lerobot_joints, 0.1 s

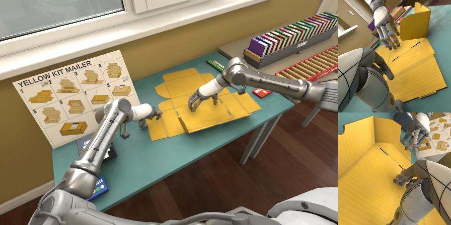R joints 41 28 -47 93 63 -61 -35, 640 -27 15, 16 3 -99, 10 99 4, 104, tips 9 -11 133, 25 108 136, 7 113 135, -11 113 131. L joints 31 49 -36 92 96 -52 -60, 639 231 13, 18 -23 -96, -20 94 -27, 29, tips 14 -17 123, 17 -79 123, 6 -47 80, -11 -43 71. Torso joints 647. Base. Camera 120 288 649, 64 -17 -75, -33 -94 -7
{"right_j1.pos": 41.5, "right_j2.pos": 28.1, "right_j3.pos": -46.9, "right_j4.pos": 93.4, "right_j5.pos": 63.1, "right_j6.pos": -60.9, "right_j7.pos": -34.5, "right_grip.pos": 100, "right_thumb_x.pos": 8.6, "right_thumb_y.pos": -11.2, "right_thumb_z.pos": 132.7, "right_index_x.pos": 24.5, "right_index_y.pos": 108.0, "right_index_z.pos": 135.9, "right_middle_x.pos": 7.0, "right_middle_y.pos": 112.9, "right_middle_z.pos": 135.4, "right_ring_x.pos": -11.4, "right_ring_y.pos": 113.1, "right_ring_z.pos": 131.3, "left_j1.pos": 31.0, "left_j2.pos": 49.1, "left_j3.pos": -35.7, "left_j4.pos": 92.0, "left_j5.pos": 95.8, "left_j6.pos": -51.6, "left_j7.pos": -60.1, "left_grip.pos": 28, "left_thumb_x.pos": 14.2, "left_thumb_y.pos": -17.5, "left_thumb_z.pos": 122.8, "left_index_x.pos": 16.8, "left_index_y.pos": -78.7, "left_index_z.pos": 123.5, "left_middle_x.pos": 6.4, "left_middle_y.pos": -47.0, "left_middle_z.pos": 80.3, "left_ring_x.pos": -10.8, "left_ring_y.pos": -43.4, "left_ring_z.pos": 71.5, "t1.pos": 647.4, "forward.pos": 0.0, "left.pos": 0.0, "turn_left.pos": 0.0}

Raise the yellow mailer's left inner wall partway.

{"right_j1.pos": 41.1, "right_j2.pos": 27.6, "right_j3.pos": -47.7, "right_j4.pos": 91.8, "right_j5.pos": 63.4, "right_j6.pos": -60.7, "right_j7.pos": -35.7, "right_grip.pos": 87, "right_thumb_x.pos": 10.7, "right_thumb_y.pos": 0.7, "right_thumb_z.pos": 135.8, "right_index_x.pos": 27.5, "right_index_y.pos": 98.0, "right_index_z.pos": 138.1, "right_middle_x.pos": 6.9, "right_middle_y.pos": 113.1, "right_middle_z.pos": 135.4, "right_ring_x.pos": -11.4, "right_ring_y.pos": 113.0, "right_ring_z.pos": 131.4, "left_j1.pos": 31.0, "left_j2.pos": 49.5, "left_j3.pos": -35.1, "left_j4.pos": 92.4, "left_j5.pos": 98.0, "left_j6.pos": -51.3, "left_j7.pos": -60.6, "left_grip.pos": 15, "left_thumb_x.pos": 15.2, "left_thumb_y.pos": -24.5, "left_thumb_z.pos": 122.8, "left_index_x.pos": 16.3, "left_index_y.pos": -78.7, "left_index_z.pos": 123.4, "left_middle_x.pos": 6.4, "left_middle_y.pos": -47.0, "left_middle_z.pos": 80.9, "left_ring_x.pos": -10.8, "left_ring_y.pos": -44.0, "left_ring_z.pos": 71.2, "t1.pos": 645.7, "forward.pos": 0.0, "left.pos": 0.0, "turn_left.pos": 0.0}
